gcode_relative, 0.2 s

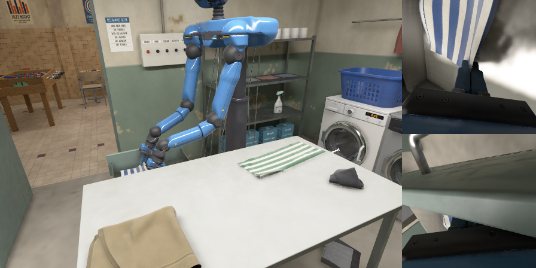R 559 -88 732, 46 -7 -88, -87 12 -47, 6. L 587 121 731, 46 -6 -88, -88 12 -47, 7. Base. Camera 880 1236 1476, -46 -80 -39, -86 51 -3

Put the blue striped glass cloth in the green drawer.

T1 G91 G1 X-6.9 Y1.4 Z-1.1 A0.0 B0.0 C0.0 S6.7
T2 G91 G1 X-7.0 Y0.8 Z-1.0 A0.0 B0.0 C0.0 S6.9
